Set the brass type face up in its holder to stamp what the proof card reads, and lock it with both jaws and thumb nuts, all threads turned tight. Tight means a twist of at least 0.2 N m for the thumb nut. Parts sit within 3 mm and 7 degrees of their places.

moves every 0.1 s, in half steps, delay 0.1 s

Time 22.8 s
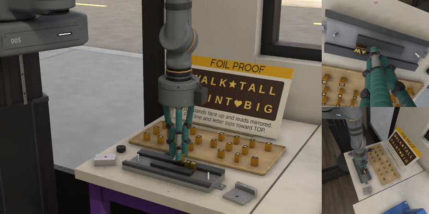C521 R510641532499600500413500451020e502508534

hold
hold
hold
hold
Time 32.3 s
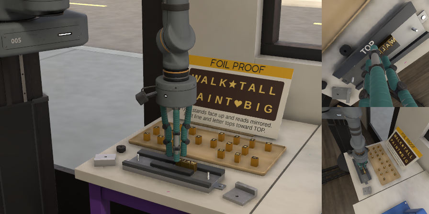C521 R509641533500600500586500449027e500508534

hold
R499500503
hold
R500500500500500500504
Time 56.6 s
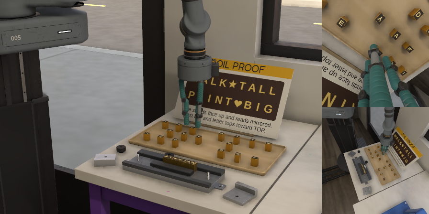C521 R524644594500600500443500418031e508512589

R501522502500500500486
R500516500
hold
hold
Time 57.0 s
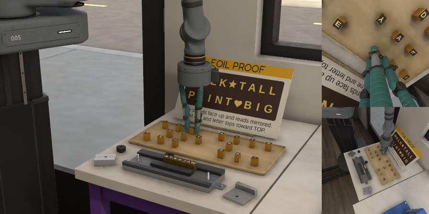C521 R524648595500600500443500418022e509516590

R500500500
hold
hold
R500482500500500500506
R500464500
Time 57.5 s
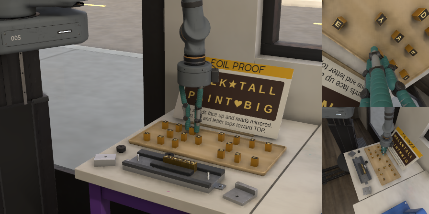C521 R524648595500600500443500418020e509516590

R498454496500498500500
R493454490500492500500
R483472470499474503500
R473492449499454503500
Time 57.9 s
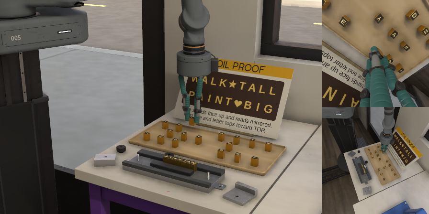C521 R523638594501600500445501417020e506507588

R460500424500434500500
R451500406500420500500
R446500400498412501500e501492421
R444502400498410501500
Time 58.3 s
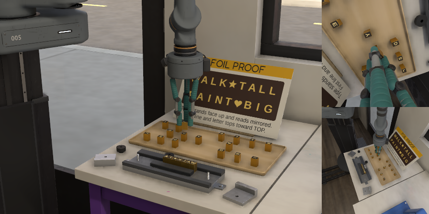C521 R515637578501600500490500401020e506504576

R445502398498408501500
R445500398499412503500
R449500405498416501500
R457502417498424501500
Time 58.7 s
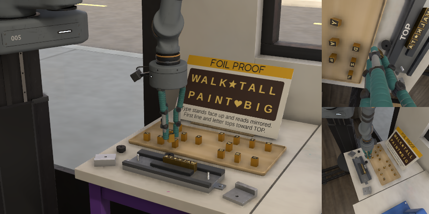C521 R503637556500600501555500417020e505504555

R472510438498446501500
R487516460498466501500
R498518479498484501500
R505516491
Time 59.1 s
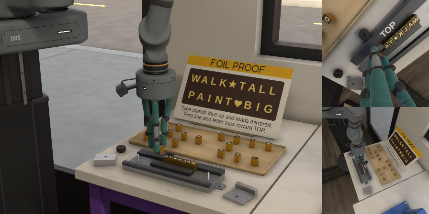C521 R496639541500600501585500447020e502506540

R504510498
hold
hold
hold
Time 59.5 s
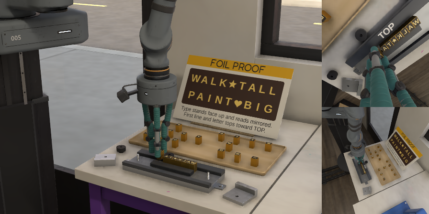C521 R497642540500600500586500449020e503509539

R502502499
R504506498
R505508497
R504510498
R504510498
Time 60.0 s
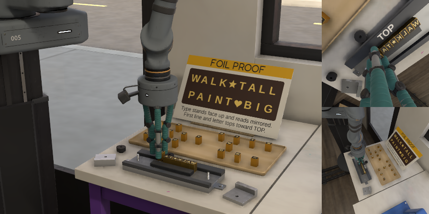C521 R498643540500600500586500449020e503510539

R504508498
R502506499
R502504499
R502502499
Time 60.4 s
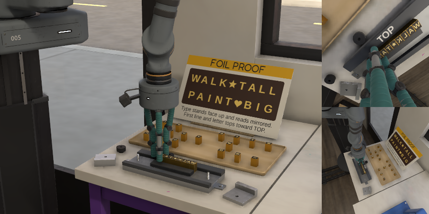C521 R498645540500600500586500449020e504512539

hold
hold
R500502500499500498510
R500502500499500498506
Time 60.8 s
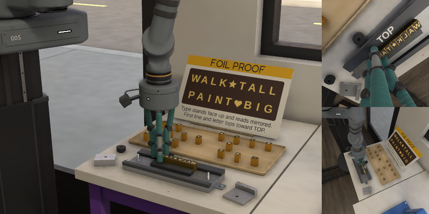C521 R498645540500600500586500449020e504512539

hold
R500500500
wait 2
R500498500
R500486500
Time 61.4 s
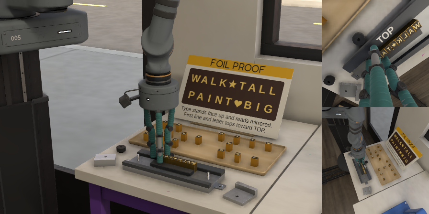C521 R498645540501600500586500449027e504512539

R498474501501500502504
R499474503499496503500
R497482508499490503500
R493492526501474502500
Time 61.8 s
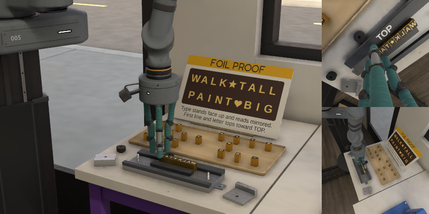C521 R498641540500600500587500450031e502507539

R489498546501452502500
R485500565501428502500
R481500579501412502500
R477500585501406502500
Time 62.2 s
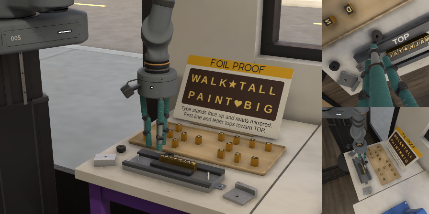C521 R496640549498600500599502483031e503506549

R475500586502406504500
R478500587504404503500
R480502581503408501500
R481506570503422501500
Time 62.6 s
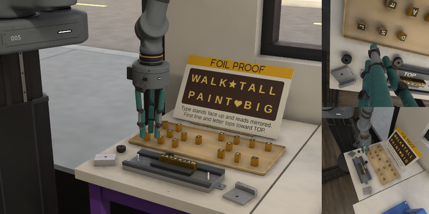C521 R491639568497600499584503553031e501507570

R486510554503442501500
R493512530503466501500
R497512513502486499500
R499506503502496499500
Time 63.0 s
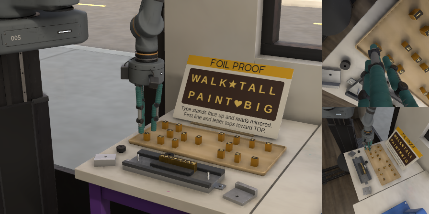C521 R488641579497600499552503585031e498509584

hold
hold
R500510500
R500518500
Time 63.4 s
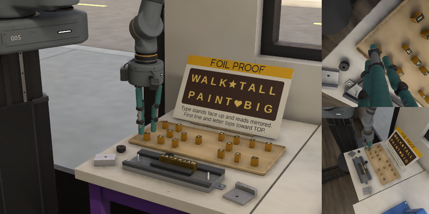C521 R488642580497600500550502586031e498510584

R500522500
R500522500500500500486
R500514500
hold
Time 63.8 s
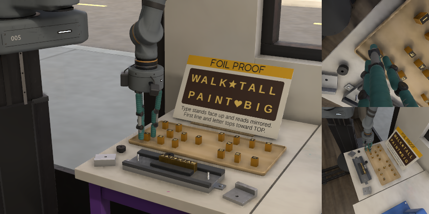C521 R487647580497600500550502586030e499514585

R500500500
hold
hold
R500500500
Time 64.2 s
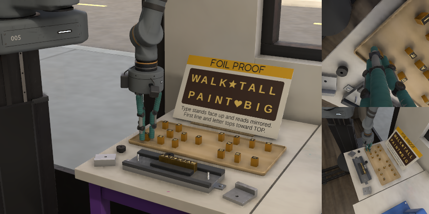C521 R487647580497600500550502586021e499515585

R500500500500500500506
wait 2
R500482500
R500464500
R499454498500502500500
R500456491500510500500e495454485
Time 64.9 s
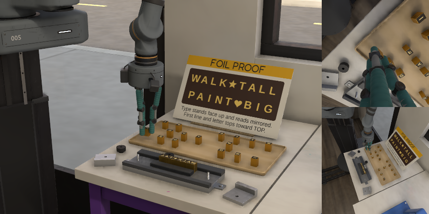C521 R488642580497600500550502586021e498511584

R502472472500532500500e507470470
R506490454500556500500
R511500432500580500500
R512502416500598500500
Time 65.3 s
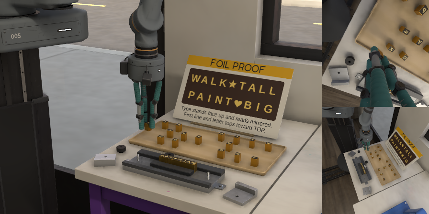C521 R489637573497600500575502566021e499504578

R511500410500608500500
R511500410498608501500
R510500417496602502500
R510502426496590500500
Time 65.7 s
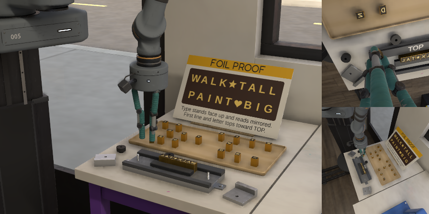C521 R491637553498600502600503491021e502505555

R512508443497566499500
R513516462500540500500
R511518481500518500500
R508516494
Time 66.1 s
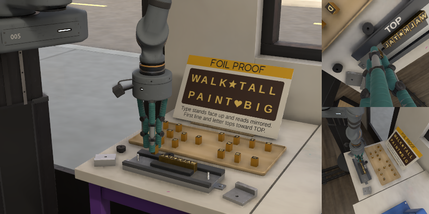C521 R494640542498600502586503450021e502506541

R504508498
R500502500
hold
hold
hold
